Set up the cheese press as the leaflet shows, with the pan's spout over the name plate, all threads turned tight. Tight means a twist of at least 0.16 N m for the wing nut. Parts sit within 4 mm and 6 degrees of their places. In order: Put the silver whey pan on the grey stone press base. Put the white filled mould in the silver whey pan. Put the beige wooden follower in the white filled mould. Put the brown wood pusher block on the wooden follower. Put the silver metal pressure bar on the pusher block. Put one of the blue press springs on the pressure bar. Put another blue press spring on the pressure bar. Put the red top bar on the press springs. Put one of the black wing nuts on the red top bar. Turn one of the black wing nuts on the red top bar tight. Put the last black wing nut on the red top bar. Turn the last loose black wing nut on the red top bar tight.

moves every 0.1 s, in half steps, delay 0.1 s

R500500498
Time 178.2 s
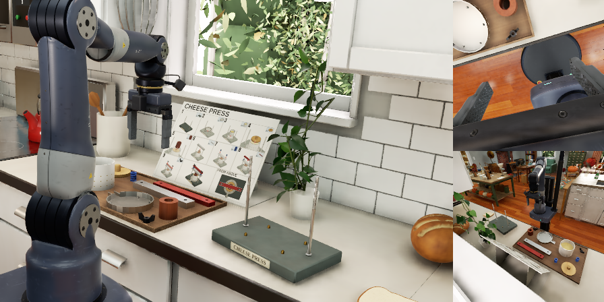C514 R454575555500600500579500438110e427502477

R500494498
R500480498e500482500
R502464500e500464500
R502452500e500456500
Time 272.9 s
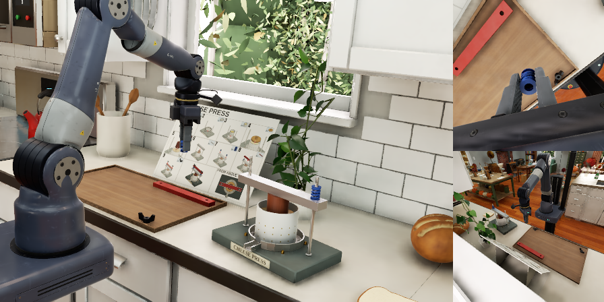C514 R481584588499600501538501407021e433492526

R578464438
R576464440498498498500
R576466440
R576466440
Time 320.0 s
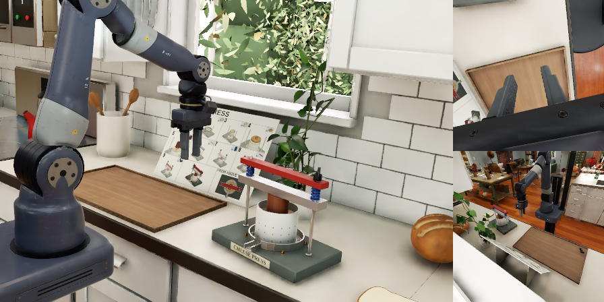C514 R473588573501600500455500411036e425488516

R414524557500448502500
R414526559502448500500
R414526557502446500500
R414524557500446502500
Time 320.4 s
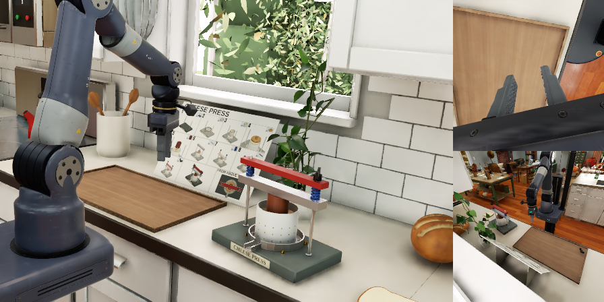C514 R456593585501600500489500401036e422489522

R414524557500448502500
R412526559500448502500
R414526557500446502500
R414526559502446502500
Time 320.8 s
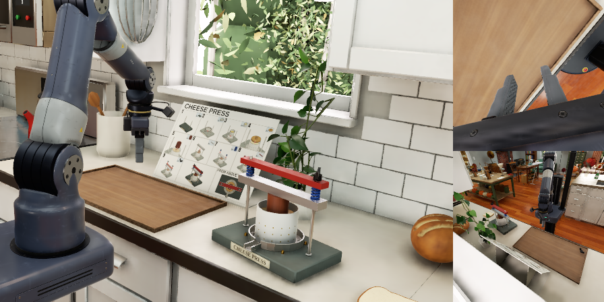C514 R434599599501600499535499406036e419492532

R416526557502448500500
R414524557500448500500
R414524557500446502500
R414526557500446502500
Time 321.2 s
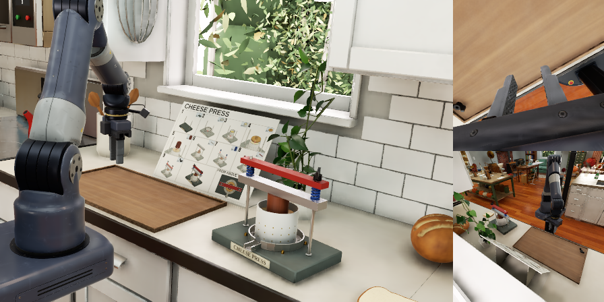C514 R418605611501600499565499424036e413497544

R414526557502446502500
R414524557502446502500
R416524555500448500500
R414526555500448500500
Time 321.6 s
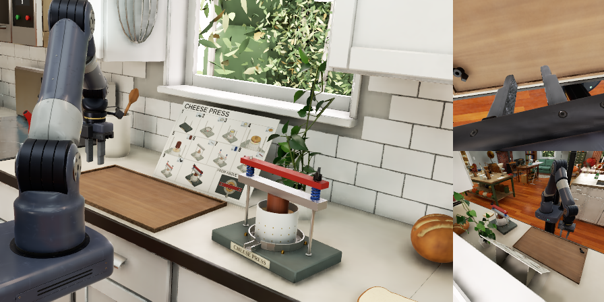C514 R396611625501600499593499462036e404505556

R414528555502446502500
R418528556502446502500
R418532554500448500500
R433534544500456500500
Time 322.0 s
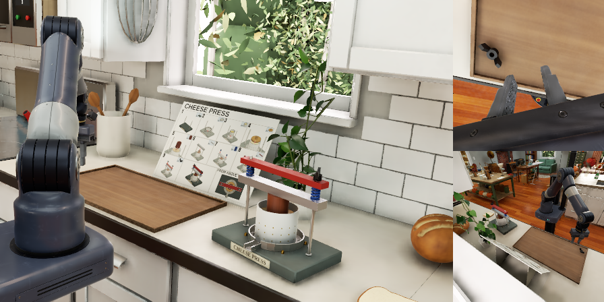C514 R380617637501600500600499498036e395517567

R451532531502466502500
R476518515502480502500
hold
hold
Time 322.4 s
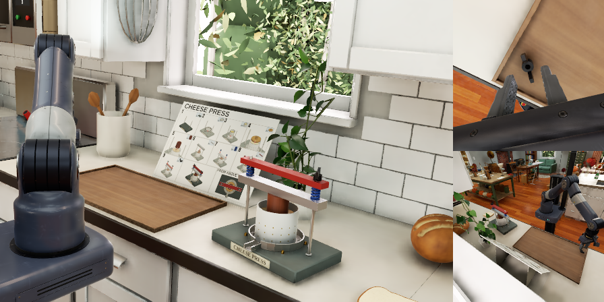C514 R371623643500600500598500519036e391524571

hold
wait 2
R502498498
R504498498
hold
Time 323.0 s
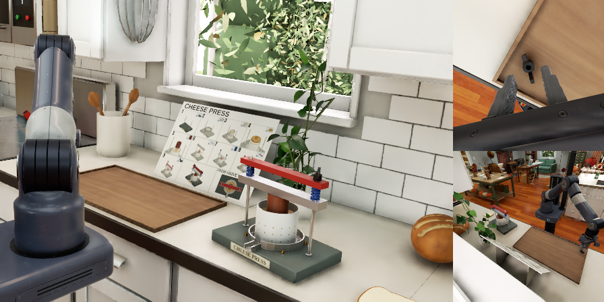C514 R371623643500600500598500519036e391523571

hold
hold
R498520496
R498540496500498500500
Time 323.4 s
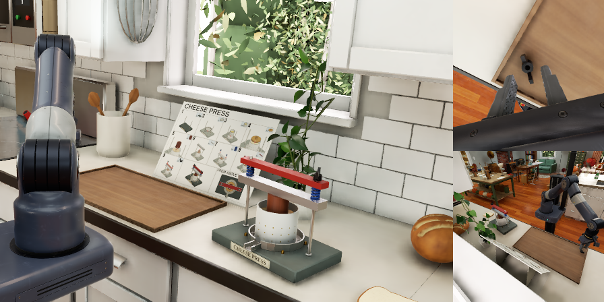C514 R371626642500600500598500519036e391524571

R500540498
R500530498
R500514498
hold
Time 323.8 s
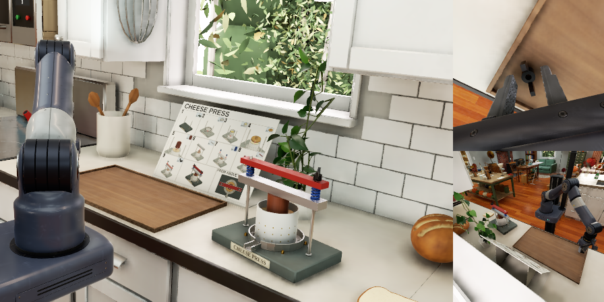C514 R371631643500600500598500520036e390527573

hold
R502498496500500500464
hold
R500500498
hold
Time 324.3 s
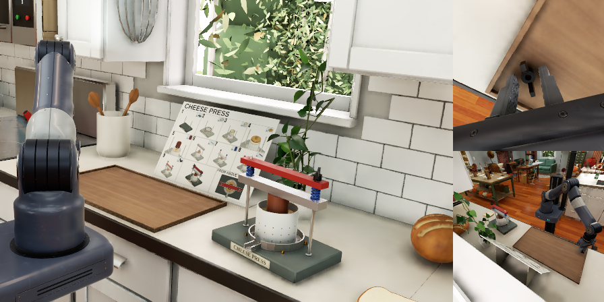C514 R371631642500600500598500520019e390527573

R500498498
hold
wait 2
R508480494
R518462489
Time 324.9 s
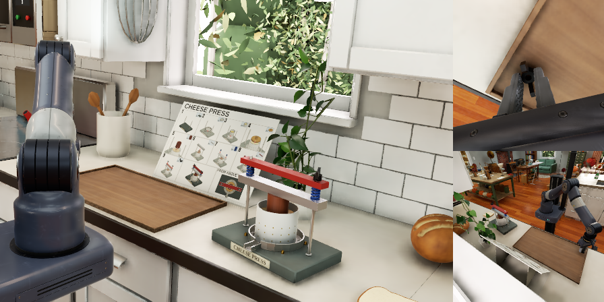C514 R371630642500600500598500520018e391526573

R543452475
R565452460
R581452452
R586456451
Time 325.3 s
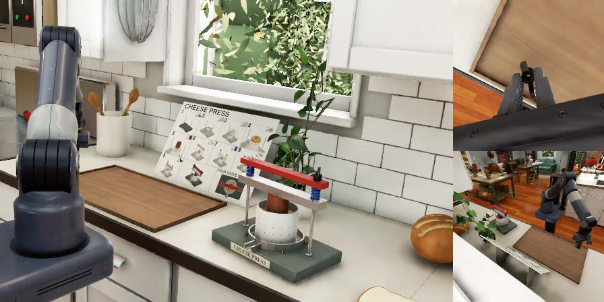C514 R384620635500600500598500520018e398514565

R586460451
R586462451
R586464449500498500500
R588464449
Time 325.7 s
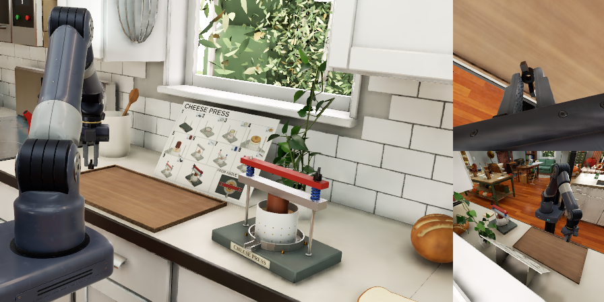C514 R405611623499600501598500521018e408504555

R590464449
R588466449498500498500
R588464449
R588464449
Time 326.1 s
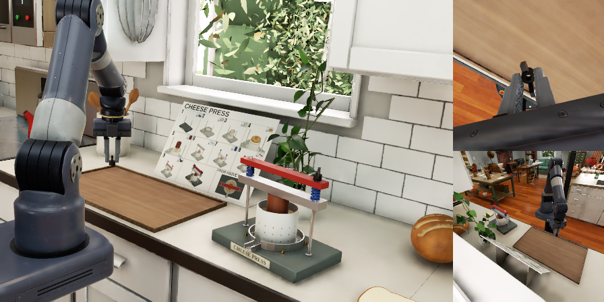C514 R422604613500600500598500521018e416497544

R590464449
R588464449
R586464449
R588464449
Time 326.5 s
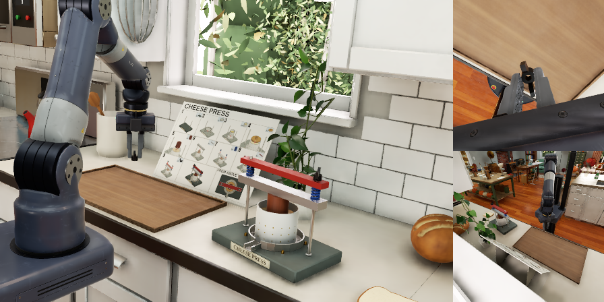C514 R441596602500600500598500521018e421492533

R586466451
R586466451500498498500
R588466449
R588464451
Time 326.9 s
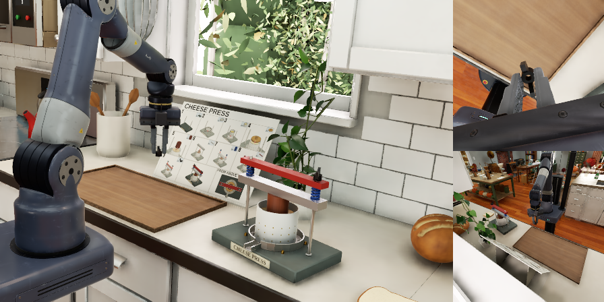C514 R460589591500600501598500522018e425490525

R588464451498500500500
R588464449
R588466449
R586466451
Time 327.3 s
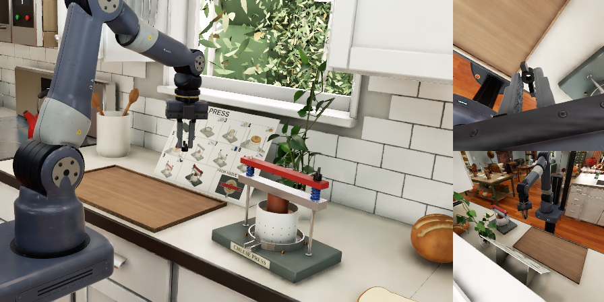C514 R480581580500600500598500522018e429490521

R586466451
R586466451
R586466449
R588464449
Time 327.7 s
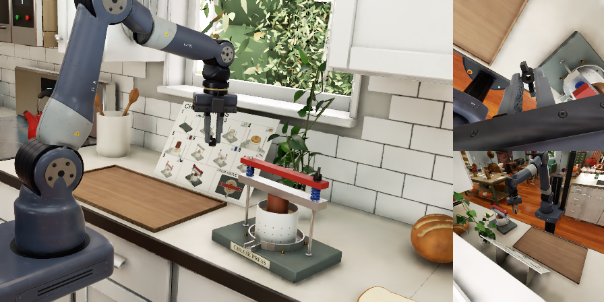C514 R499574569500600500598500522018e436491519

R588464451
R583468453500498498500
R569472458
R553478468
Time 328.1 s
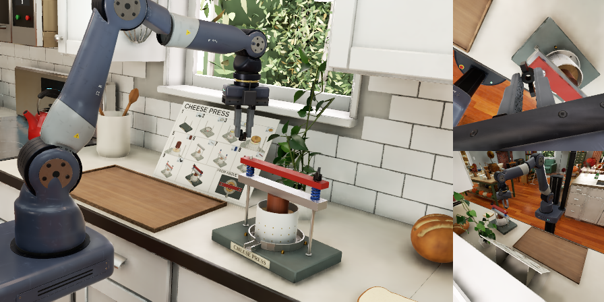C514 R517567559500600500597500523018e444493518

R531486481
hold
hold
hold
